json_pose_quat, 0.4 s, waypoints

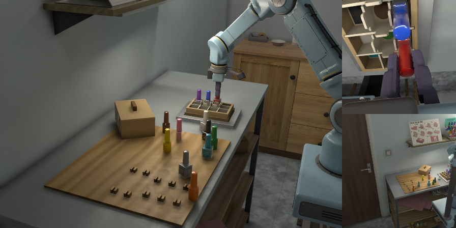R 538 -261 95, 0 0 -100, 13 -99 0, 16. Base. Camera 186 1133 634, 34 -85 -41, -93 -37 2
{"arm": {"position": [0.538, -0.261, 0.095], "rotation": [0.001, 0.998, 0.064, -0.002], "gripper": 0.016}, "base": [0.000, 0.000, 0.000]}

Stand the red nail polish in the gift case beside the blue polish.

{"arm": {"position": [0.539, -0.262, 0.079], "rotation": [0.001, 0.998, 0.064, -0.001], "gripper": 0.000}}
